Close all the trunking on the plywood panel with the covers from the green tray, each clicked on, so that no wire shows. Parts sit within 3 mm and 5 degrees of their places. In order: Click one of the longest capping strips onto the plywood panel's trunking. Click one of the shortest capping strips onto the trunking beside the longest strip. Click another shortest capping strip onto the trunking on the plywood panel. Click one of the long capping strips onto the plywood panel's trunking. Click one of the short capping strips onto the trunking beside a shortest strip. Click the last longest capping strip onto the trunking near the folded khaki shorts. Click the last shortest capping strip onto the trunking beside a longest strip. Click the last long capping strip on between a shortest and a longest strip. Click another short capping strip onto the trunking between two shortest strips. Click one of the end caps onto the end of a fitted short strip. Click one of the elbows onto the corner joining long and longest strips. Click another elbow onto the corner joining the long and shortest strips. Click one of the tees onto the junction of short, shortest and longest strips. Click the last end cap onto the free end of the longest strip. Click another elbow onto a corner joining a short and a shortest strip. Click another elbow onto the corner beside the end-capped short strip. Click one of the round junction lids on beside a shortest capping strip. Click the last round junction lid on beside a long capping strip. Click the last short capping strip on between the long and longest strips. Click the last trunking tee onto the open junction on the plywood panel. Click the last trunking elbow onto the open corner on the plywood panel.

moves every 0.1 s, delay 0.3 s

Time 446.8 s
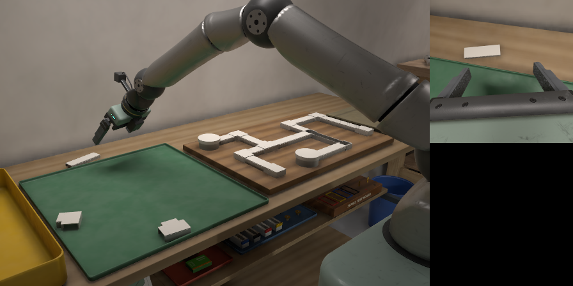C521 R420599514445573541559500581108e519520441

R473518504
R485519501
R494514501
R498507501
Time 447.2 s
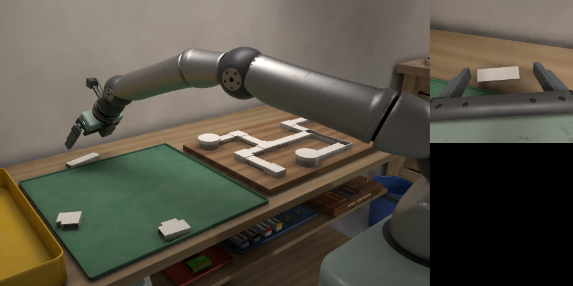C521 R403605515443571541559500581108e511545442

hold
hold
hold
R500509500
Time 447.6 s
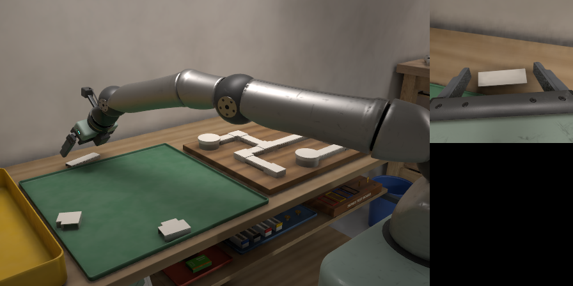C521 R402609515443571542559500581108e510552442

R499518499500499500500
R499520499
R500514500
R500508500
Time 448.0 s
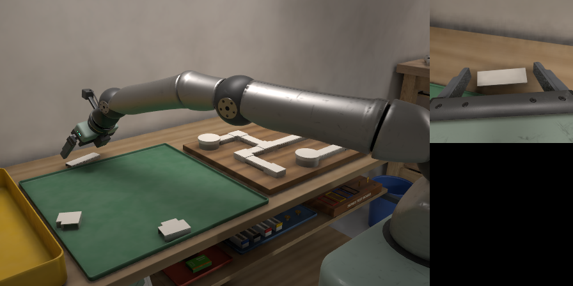C521 R402613515443571541558500581108e510555442

hold
hold
R500500500500500500483
hold
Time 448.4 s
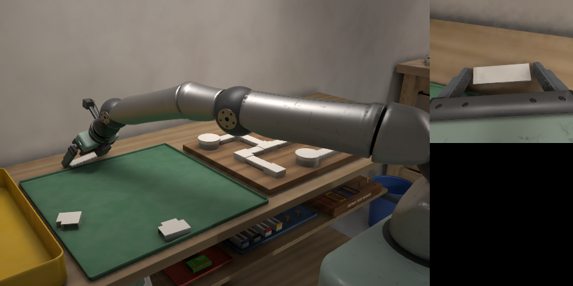C521 R402617515443571541558500581108e510559442

hold
hold
R500500500500500500493
R500500500500500500504
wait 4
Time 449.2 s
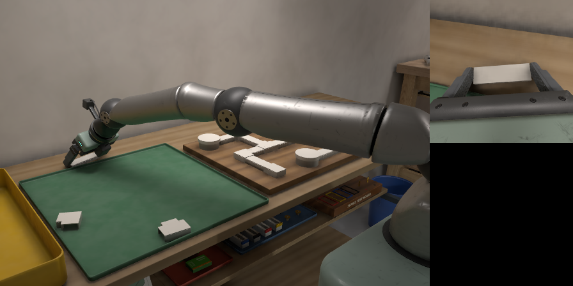C521 R402617515443571541558500581097e510559442

R501487500
R504475499
R513472497500498500500
R523477495500496500500
R529479493500494500500
R538484491499493499500
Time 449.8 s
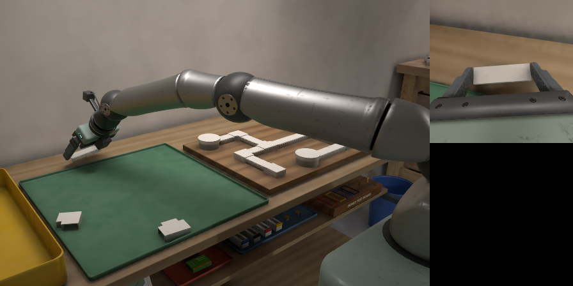C521 R404609515442571541557500582097e511544442

R547490489499491499500
R553494487500490500500
R554497486500490500500
R553500486499490499500
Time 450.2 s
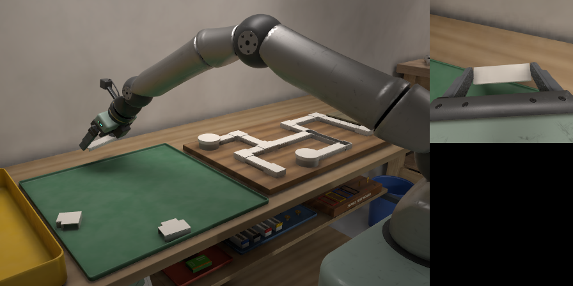C521 R421601511438571534548500588097e524518447

R553501487499489499500
R553504487499489500500
R553506488499490500500
R550511489499491500500
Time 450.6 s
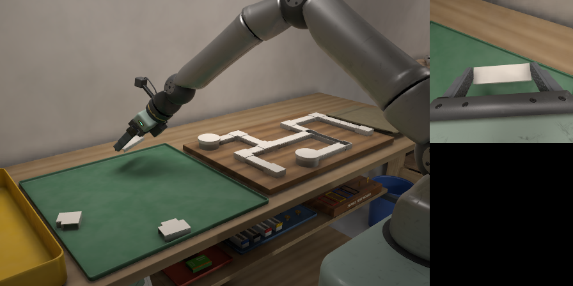C521 R444600505434571525534499594097e548505458

R544516490499492500500
R530519494499494500500
R515518497500497500500
R505512499500499500500
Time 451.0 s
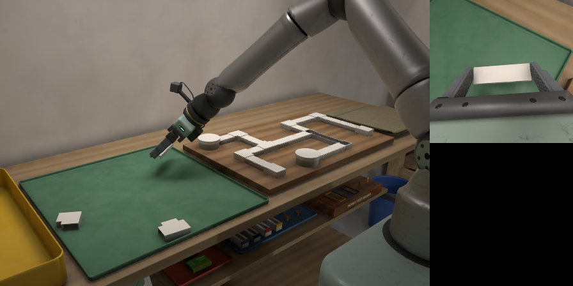C521 R465605500431571515521499598097e571505468

hold
R500501500
hold
hold
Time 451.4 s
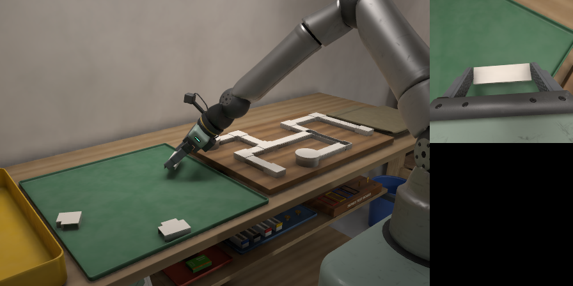C521 R469610499430571513518500598097e575508471

hold
R500508500
R501515499
R500515499
R500509500
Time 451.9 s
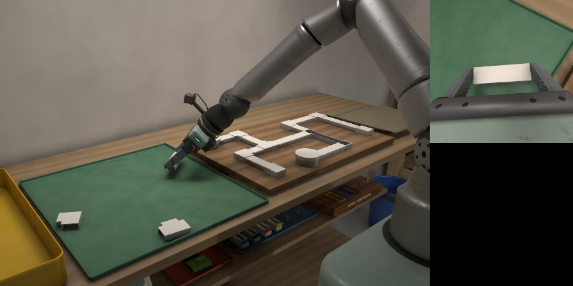C521 R469610499431571513519500598097e575509471

R500504501
R501502500
hold
R500500500
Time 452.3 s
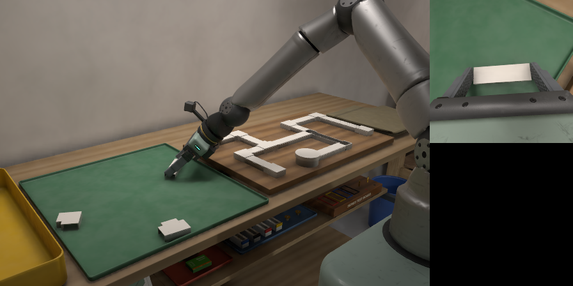C521 R469615499431571513519500598097e574512473

R500500500500500500510
R500500500500500500509
R500498500
R500490500500502499500
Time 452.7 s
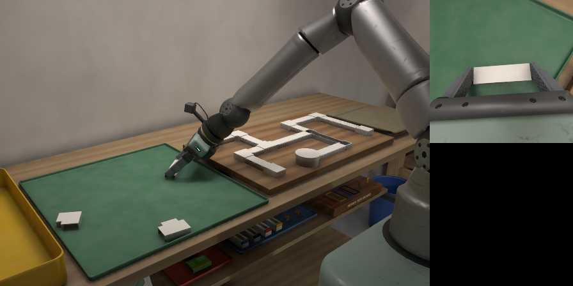C521 R469616499431571513519500598100e574512473

R500483500499504498460
R500484499498509496460
R501490500498514493460
R500493499498516492478
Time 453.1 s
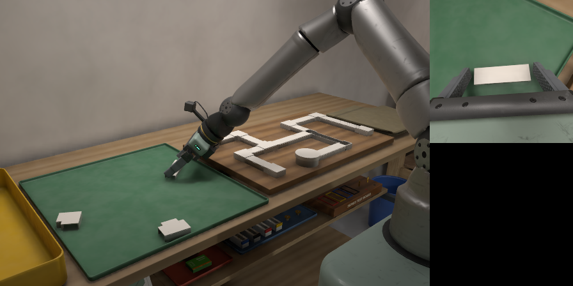C521 R469613499432571515521500598107e573508470

R500495500497516492500
R501497501496517492500
R500498500496517492500
R500498500496517493500
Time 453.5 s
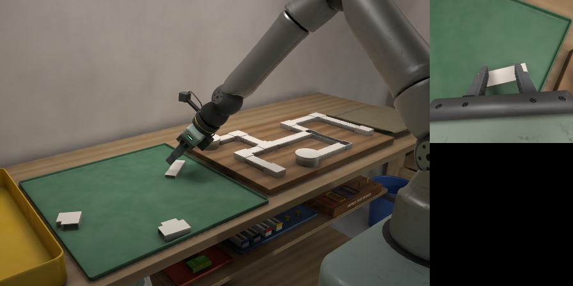C521 R470609498443578524540500592044e556496454

R500498500496517493500
R501499500495516493500
R500499500494516494500
R501500500494517494500
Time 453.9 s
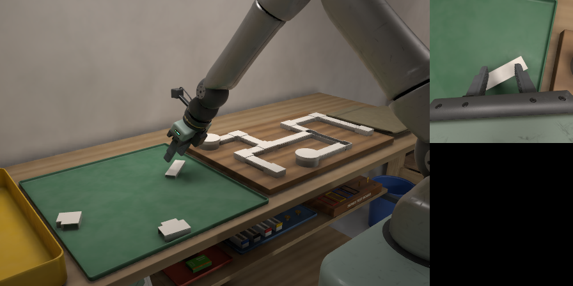C521 R470607499459585532562501579044e540492437

R501501499494516494500
R501501500494516495500
R501501501493517495500
R500500499492517496500
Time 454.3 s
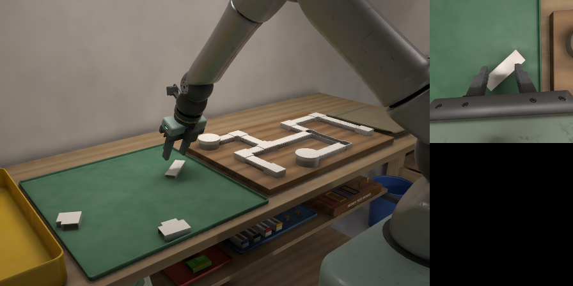C521 R470607498475591532579500561044e529495426

R501501499492516497500
R501501501493516497500
R500501500493516497500
R501501500492516498500
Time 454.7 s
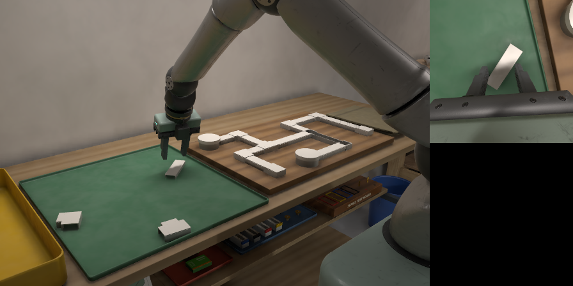C521 R470607498488596526592501539044e523501424

R501500500492516499500
R501501500492516499500
R500501500492516500500
R501502501492516500500
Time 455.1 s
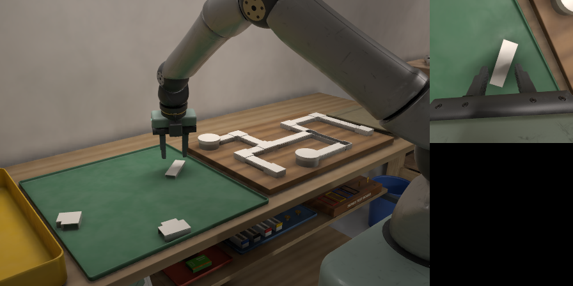C521 R471607498497599517599500515044e519506426

R501502500492514500500
R500503499494510501500
R500504500497507501500
hold
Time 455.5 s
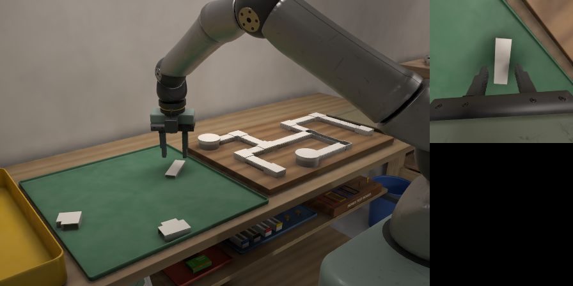C521 R471608498501600505600500490044e519510431

R500501500499501500500
hold
hold
R500511500
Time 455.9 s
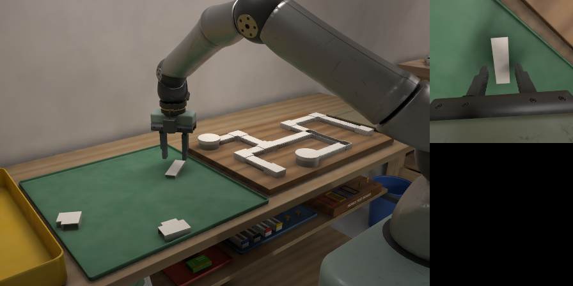C521 R471609498500600500598500482044e519511432

R500520500501501500500
R500521500
R500515500
R500509500
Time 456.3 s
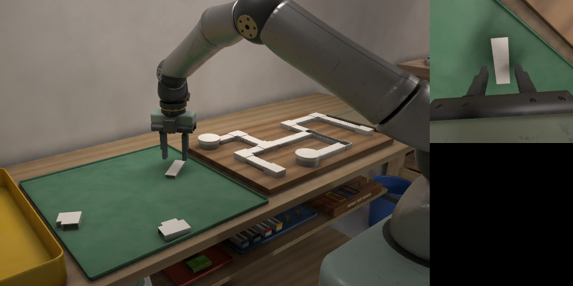C521 R471612498500600500598500481044e518513433

hold
hold
R500500500500500500476
hold
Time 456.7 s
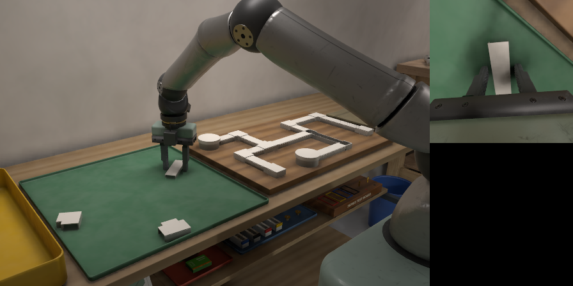C521 R471618498500600500598500481044e517515433

hold
hold
hold
hold
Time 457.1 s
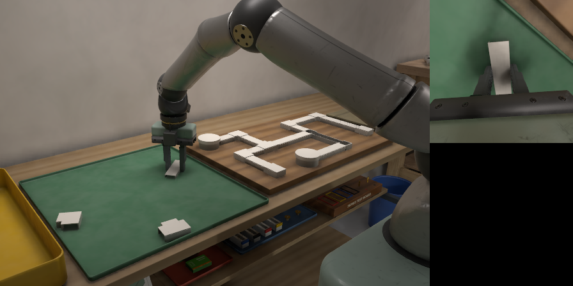C521 R471618498500600500598500481029e517515433

R501488500
R504476502500499500500
R515468506500496500500
R528468511500494500500
R539475515500492500500e520477503
R545484517499490500500e521481506
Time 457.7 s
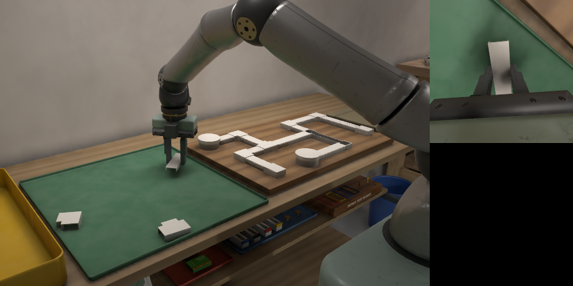C521 R474609499500600501599500483029e520510432

R547492518499490499500
R548495518500490500500
R548498518500489500500
R549499519500489500500
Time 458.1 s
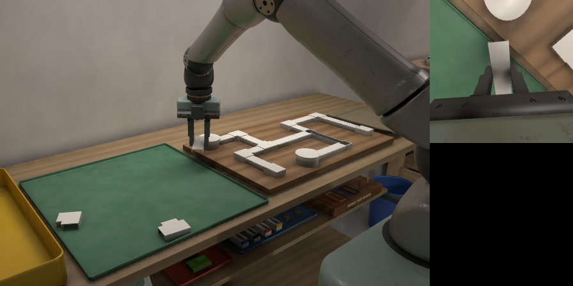C521 R493601507500600500600500497029e529501435

R548500519500490499500
R548500518500490499500
R548500518500490500500
R549500518500490500500
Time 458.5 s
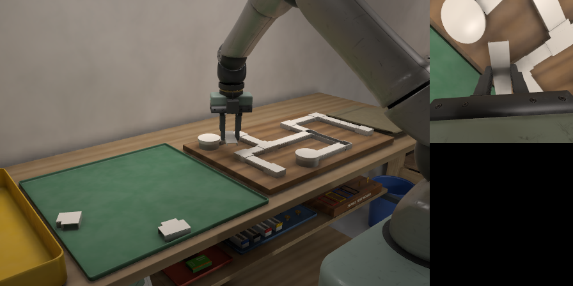C521 R514601515500600500599500513029e539496441

R548500519501490500500
R548500519501489500500
R549500518500489500500
R548500518500490500500
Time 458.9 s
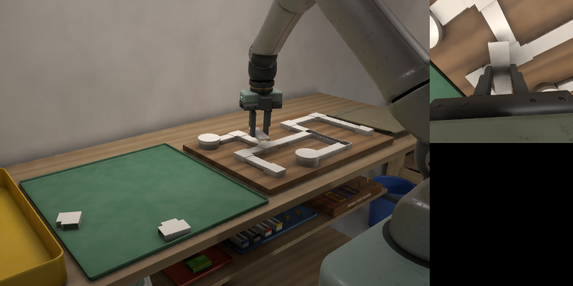C521 R535601523500600501596500529029e550494448

R548500518500490500500
R548500518500490500500e521505515
R548501519500490500500
R547503519501490499500
